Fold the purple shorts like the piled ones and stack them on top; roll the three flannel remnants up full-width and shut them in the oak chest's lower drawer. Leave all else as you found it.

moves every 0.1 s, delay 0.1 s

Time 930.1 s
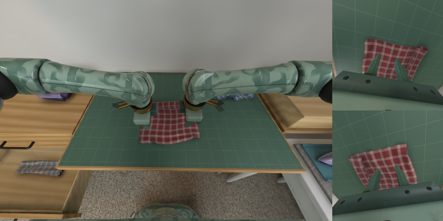C551 R525608320500599514499514401041e595540300 L484608318500599513501486599040e413538302 E500552

R503504467488500500500 L503503463488500500500
R502502479492500500500 L502502476492500500500
R501500492
hold
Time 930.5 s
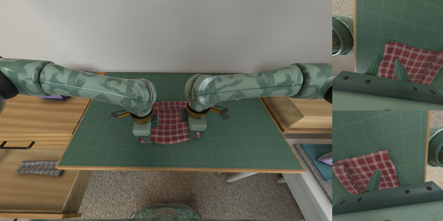C551 R526610309500600501499501400041e596540299 L485609306500600501501499600040e414538302 E500552

hold
R499507496 L501507499
R498514493 L502514499
R498518492 L502518499
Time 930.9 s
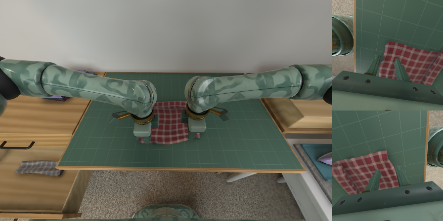C551 R525612308500600500499500400041e596540299 L485611306500600500501500600040e415539302 E500552

R498518493 L502517499
R499518495 L501517499
R500516498 L500516500
R500509500 L500510500
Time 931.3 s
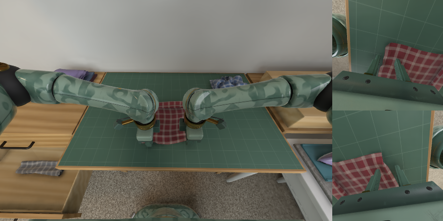C551 R525619306500600500499500400041e595545299 L486618306499600500501500600040e416544303 E500552

L500503499
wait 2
R500501500
R500502500
hold
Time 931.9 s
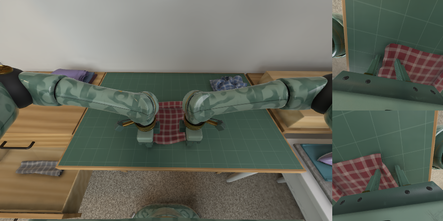C551 R525621306500600501499501400041e595547299 L486620306500600501501499600041e416546303 E500552

hold
R500502499499500500491 L500502499499500500492
hold
L500502499499500500497
R500502499
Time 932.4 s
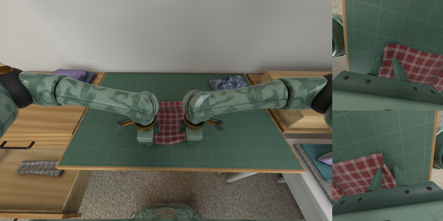C551 R525620306500600501499501400032e595547299 L486620306500600501501499600030e416545303 E500552

R500502499499499500492 L500502498499500500492
hold
hold
hold
R500502498500500500492 L499502498499500500490
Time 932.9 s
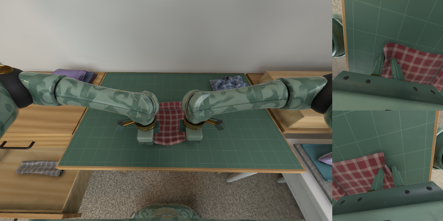C551 R525620306500600501499501400024e595547299 L486620307500600501501499600023e416545303 E500552

L499502498499500500490
R500502498499500500497 L499502498499500500503
hold
L500502499499500500500
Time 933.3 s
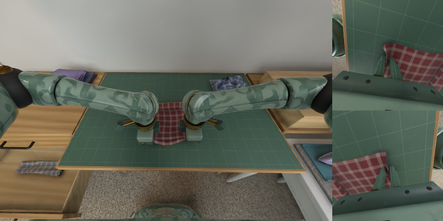C551 R525620307500600501499501400014e595547299 L486620306500600501501499600016e416545303 E500552

hold
R500502498499500500494 L499502499499500500492
hold
R500502498499500500503
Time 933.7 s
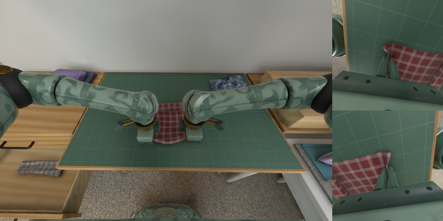C551 R525620307500600501499501400006e595547299 L486620306500600501501499600007e416546302 E500552

L500502498500500500503
R500502499500500500495 L500502498500500500495
hold
hold
